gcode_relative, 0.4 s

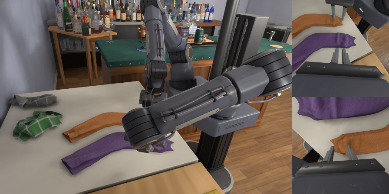R 368 72 814, 4 -3 -100, 85 -53 5, 40. L 472 266 879, -37 -56 -74, -83 56 0, 10. Base. Camera 685 681 1301, -37 -79 -49, -91 40 4

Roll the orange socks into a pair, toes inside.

T1 G91 G1 X4.3 Y-2.7 Z-3.9
T2 G91 G1 X0.0 Y-1.1 Z0.2 A-0.1 B0.1 C0.0 S39.3
